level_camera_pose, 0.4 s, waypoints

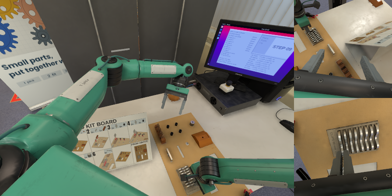R 240 740 161, 1 100 1, -32 -1 95, 4. L 126 503 434, -29 71 -64, -91 0 41, 83. Base. Camera 1566, 0 70 72, 100 0 0
R560685290501600501468499595004 L531626358471571436409500541083 B500500500

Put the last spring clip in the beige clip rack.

R560687290501600501468499595000 L532626358471571436409500541083
